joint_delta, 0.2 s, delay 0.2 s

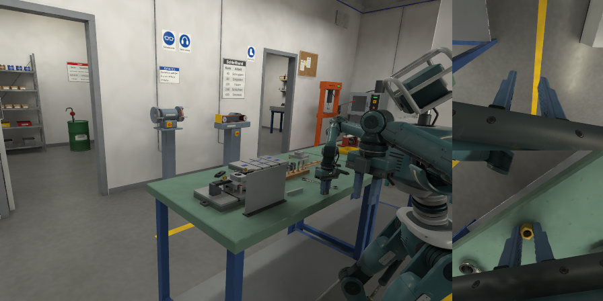R joints 105 61 -125 137 -101 70 -45, 299 -223 12, 0 1 -100, 85 52 0, 18. L joints 114 82 -87 122 -73 111 -97, 322 358 226, 0 1 -100, -64 77 0, 33. Torso joints 401. Base. Camera 587 1086 502, 16 -96 -23, -98 -18 3

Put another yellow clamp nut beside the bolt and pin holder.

R509504505504512507496482 B500500500
